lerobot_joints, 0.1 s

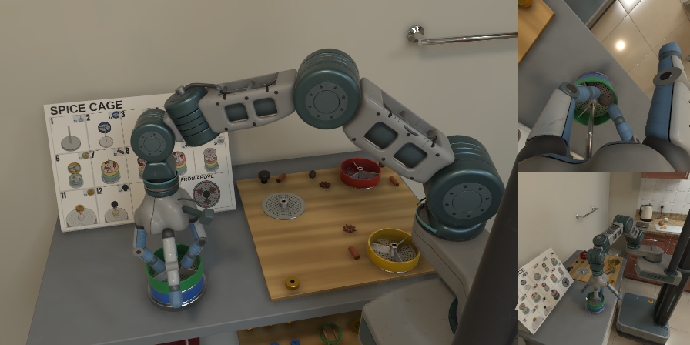R joints -5 -65 48 67 -15 66 -7, 345 487 107, -11 0 -99, -1 100 0, 26, tips 0 -22 157, 114 0 146, 0 23 157, -114 0 146. Torso joints 575. Base. Camera -318 449 744, 81 -16 -56, -20 -98 -1
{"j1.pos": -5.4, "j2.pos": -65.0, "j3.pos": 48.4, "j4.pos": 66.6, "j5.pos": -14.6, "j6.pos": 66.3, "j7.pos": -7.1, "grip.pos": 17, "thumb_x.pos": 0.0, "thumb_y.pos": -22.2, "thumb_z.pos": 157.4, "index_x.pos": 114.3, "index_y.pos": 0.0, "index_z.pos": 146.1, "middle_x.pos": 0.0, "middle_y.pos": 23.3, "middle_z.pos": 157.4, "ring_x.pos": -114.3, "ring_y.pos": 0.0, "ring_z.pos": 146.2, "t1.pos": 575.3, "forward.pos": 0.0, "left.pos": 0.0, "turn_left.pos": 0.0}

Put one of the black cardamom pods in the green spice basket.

{"j1.pos": -4.5, "j2.pos": -66.2, "j3.pos": 49.7, "j4.pos": 67.6, "j5.pos": -13.0, "j6.pos": 63.7, "j7.pos": -8.5, "grip.pos": 7, "thumb_x.pos": 0.0, "thumb_y.pos": -19.7, "thumb_z.pos": 157.3, "index_x.pos": 114.2, "index_y.pos": 0.0, "index_z.pos": 146.2, "middle_x.pos": 0.0, "middle_y.pos": 19.7, "middle_z.pos": 155.9, "ring_x.pos": -114.2, "ring_y.pos": 0.0, "ring_z.pos": 146.2, "t1.pos": 575.4, "forward.pos": 0.0, "left.pos": 0.0, "turn_left.pos": 0.0}
